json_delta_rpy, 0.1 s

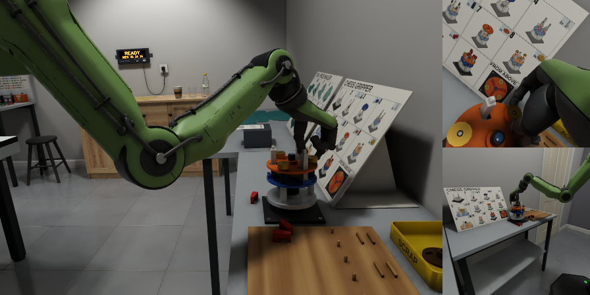R 599 -256 134, 5 9 -99, 89 -46 0, 9, tips 9 30 125, 21 62 125, 6 44 76, -10 40 68. Base. Camera 53 -676 352, 56 78 -27, 80 -59 -5

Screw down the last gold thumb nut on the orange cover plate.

{"arm": {"grip": 0.00}}
